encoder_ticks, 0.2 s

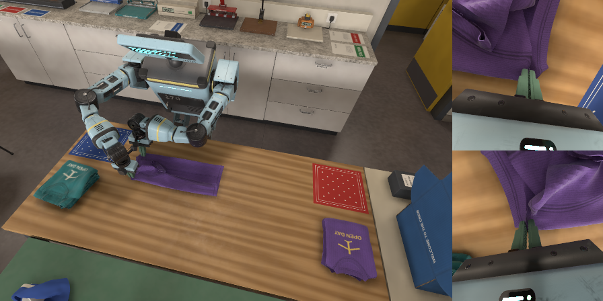R joints 119 25 -108 81 100 -76 -125, 543 -136 817, -13 0 -99, 1 100 0, 6. L joints 97 -9 -87 88 61 -96 95, 395 -139 817, 14 0 -99, -1 -100 0, 2. Torso joints 389. Base. Camera 1197 455 1865, -66 -11 -74, -20 98 4
3400,2327,817,2972,3185,1178,623,6,3157,1943,1053,3052,2742,958,3127,2,389,0,0,2048

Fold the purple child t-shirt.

3407,2324,817,2974,3184,1166,630,7,3162,1945,1061,3059,2748,950,3129,0,389,0,0,2048
